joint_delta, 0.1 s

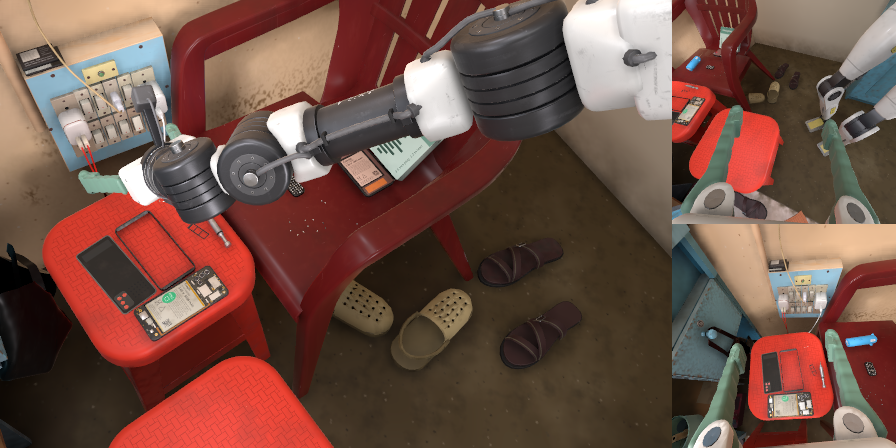R joints 72 14 -70 36 1 -48 -88, 807 -372 749, 63 -43 -65, -57 -82 0, 124. L joints 95 31 -129 89 -10 27 -153, 394 78 773, -29 -73 -62, -87 48 -15, 124. Torso joints 494. Camera 440 97 1497, 7 -51 -85, -96 -25 7

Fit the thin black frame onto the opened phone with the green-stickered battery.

R500498499497501503500500
